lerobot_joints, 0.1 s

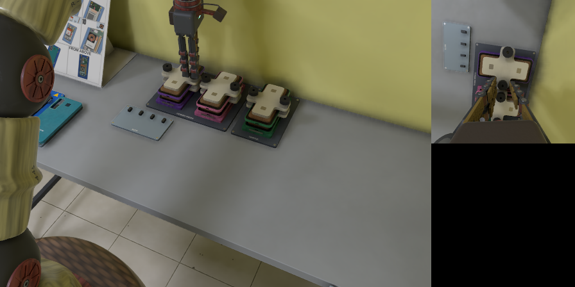R joints -17 39 18 67 0 55 -92, 718 218 98, 0 0 -100, 95 32 0, 32. Torso joints 195. Base. Camera 23 -338 744, 56 39 -73, 56 -83 -2
{"j1.pos": -17.4, "j2.pos": 39.3, "j3.pos": 18.4, "j4.pos": 67.3, "j5.pos": 0.4, "j6.pos": 54.8, "j7.pos": -91.7, "grip.pos": 24, "t1.pos": 194.7, "forward.pos": 0.0, "left.pos": 0.0, "turn_left.pos": 0.0}

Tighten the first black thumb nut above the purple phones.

{"j1.pos": -17.2, "j2.pos": 39.7, "j3.pos": 18.7, "j4.pos": 67.3, "j5.pos": 0.2, "j6.pos": 54.0, "j7.pos": -93.1, "grip.pos": 24, "t1.pos": 194.7, "forward.pos": 0.0, "left.pos": -0.1, "turn_left.pos": 0.0}
